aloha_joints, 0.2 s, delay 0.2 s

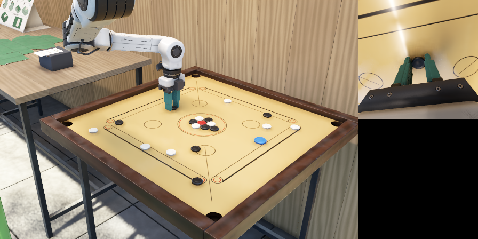R joints -81 64 103 90 -63 -79 73, 719 211 14, 0 0 -100, 100 4 0, 30. Torso joints 432. Base. Camera -151 -767 626, 60 65 -46, 73 -68 0
[-1.417, 1.109, 1.790, 1.564, -1.101, -1.371, 1.281, 0.32, 0.432, 0.000, 0.000, 0.000]

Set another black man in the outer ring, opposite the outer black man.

[-1.396, 1.128, 1.778, 1.682, -1.103, -1.433, 1.162, 0.28, 0.432, 0.000, 0.000, 0.000]
